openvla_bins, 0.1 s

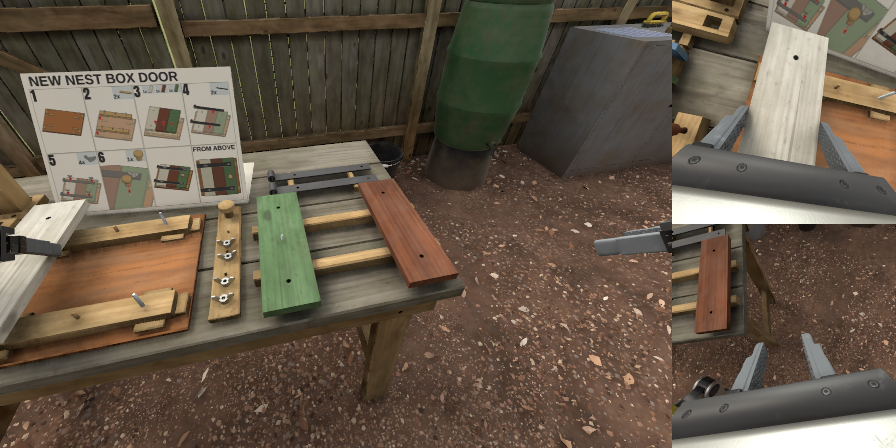R 378 24 380, -19 19 96, 95 -21 23, 46. L -511 50 463, -15 18 97, 97 -16 18, 89. Base. Head 12 42. Camera 434, 0 -74 -67

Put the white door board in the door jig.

128 128 128 128 128 128 107 128 130 130 128 128 128 184 128 128 128 128 128
